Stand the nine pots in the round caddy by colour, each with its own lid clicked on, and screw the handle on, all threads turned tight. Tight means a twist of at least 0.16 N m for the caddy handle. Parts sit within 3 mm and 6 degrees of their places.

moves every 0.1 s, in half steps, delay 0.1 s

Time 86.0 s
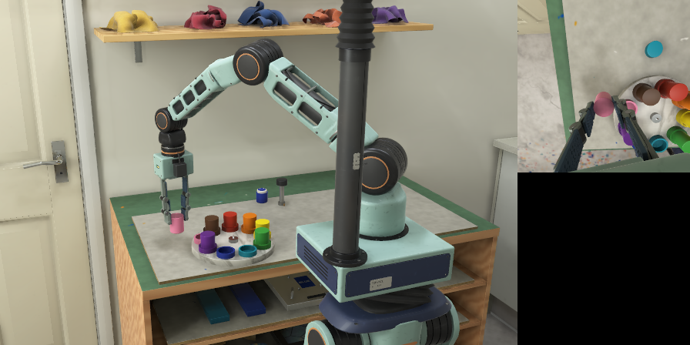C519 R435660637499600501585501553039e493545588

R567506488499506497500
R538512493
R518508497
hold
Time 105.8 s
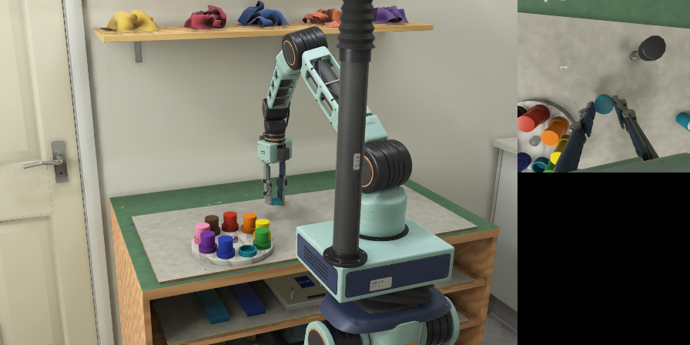C519 R511664684500600500577500564039e525541615

R609488514e550486510
R609490514e551490513
R609492514e551494513
R608494516e550498515
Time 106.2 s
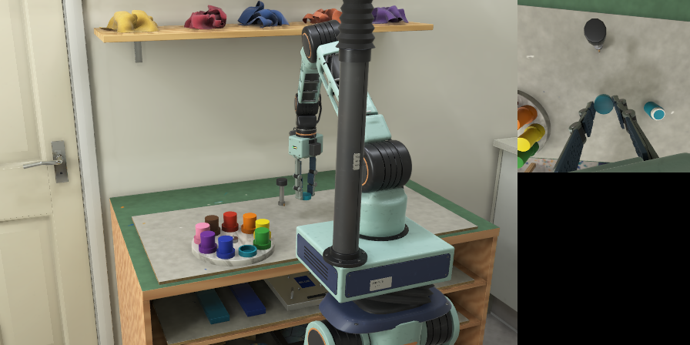C519 R532661687500600500577500564039e533539617

R606496515e549502516
R602500514500500500500e546506517
R594506512
R566512508
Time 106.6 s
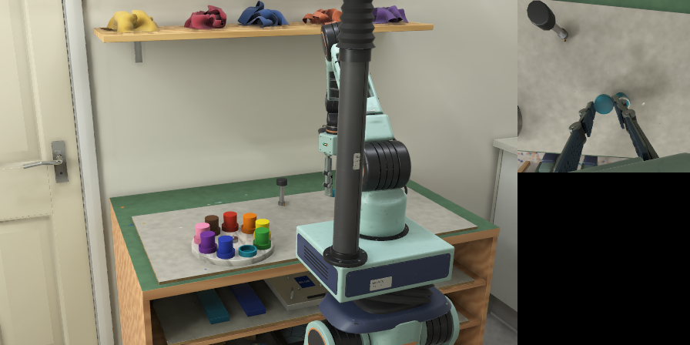C519 R559661690500600500577500564039e547540621

R539514506
R515510502
R504504500
hold
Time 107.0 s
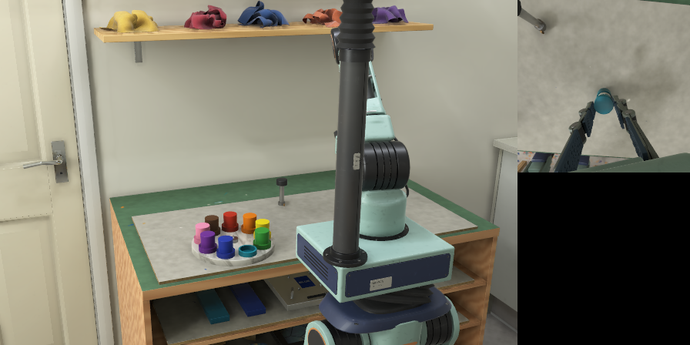C519 R566663691500600500577500564039e550541622

hold
R500514500502500501500
R502528501
R502528501501500503500
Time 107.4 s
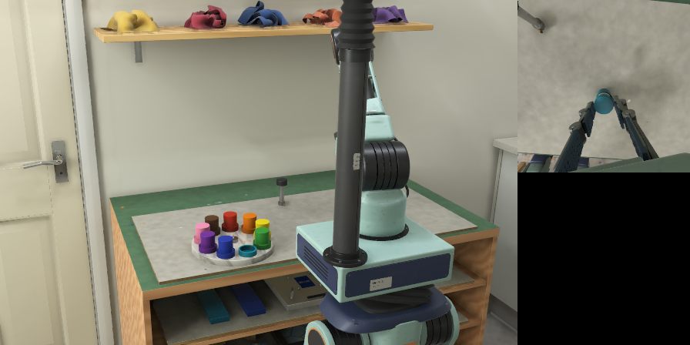C519 R566665691500600501577499564039e550541623

R502520501
R500520500
R500524500
R498526499
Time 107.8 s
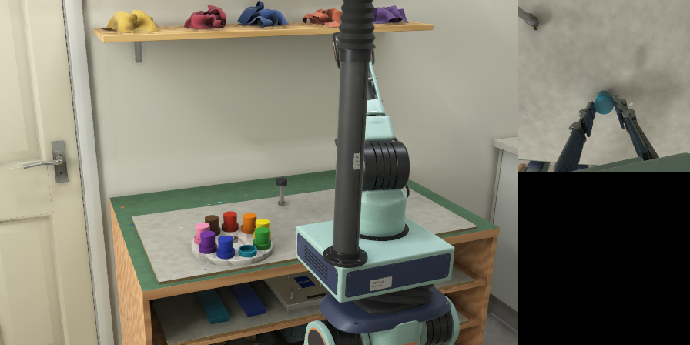C519 R567670692499600501577500564039e551544625

R498536499500500500500
R499536497
R501530498
hold
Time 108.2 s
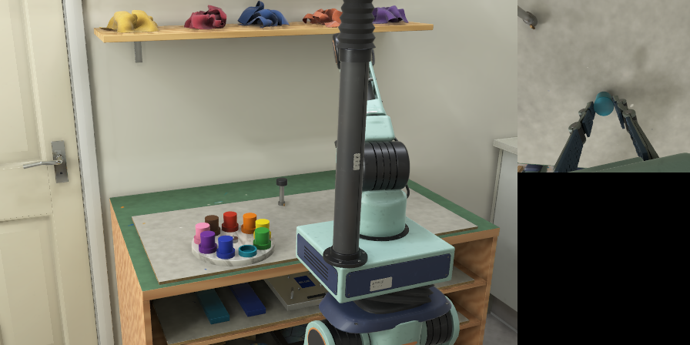C519 R566672692499600502577499564040e551545626

hold
R499502497
R494482494
R479458480498496499500
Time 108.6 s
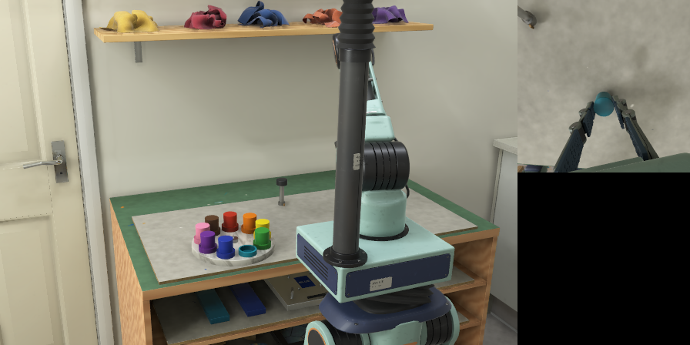C519 R566672691499600502577500564039e551545626

R463442465500490500500
R445454449500484500500
R432468439499480502500
R426474430497480501500
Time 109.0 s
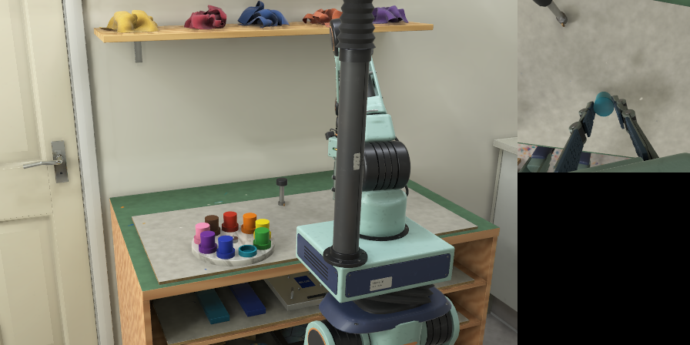C519 R557662683499600502571499571039e548536617

R426476430498480499500
R426478430500480500500e470464446
R426480430499480502500e475468446
R426482430497480501500
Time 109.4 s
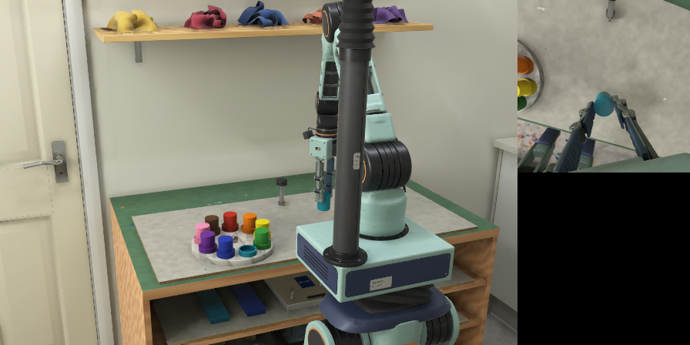C519 R540656667499600502559499581039e542526605

R426484430497480501500
R424484429499480502500
R424484429500480500500
R426486430498480499500
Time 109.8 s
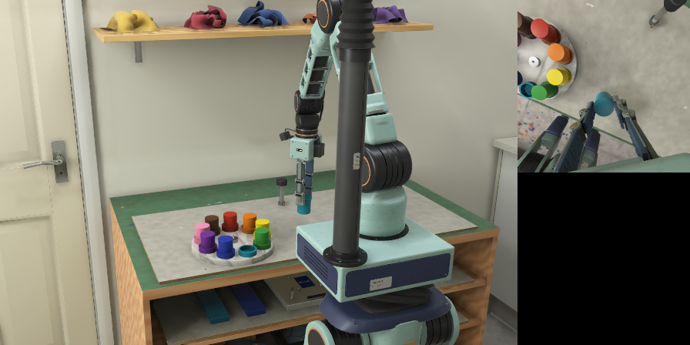C519 R523653652498600502546499589039e538520593

R424490429497478501500
R424492429499478502500
R423490431499480502500
R424492429499480502500
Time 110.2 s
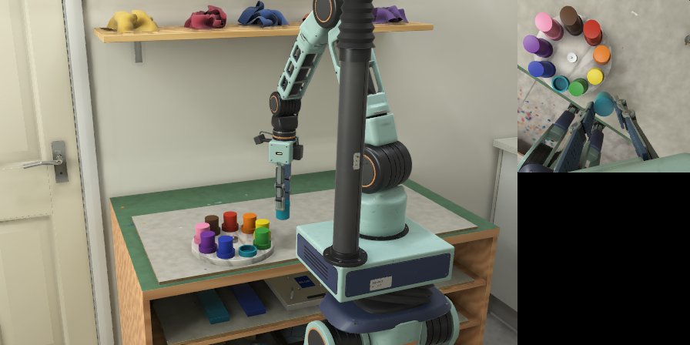C519 R507651636498600501531499595039e536517583

R424494429499480502500
R428498431500480500500
R430504435500480500500
R444524451499484502500
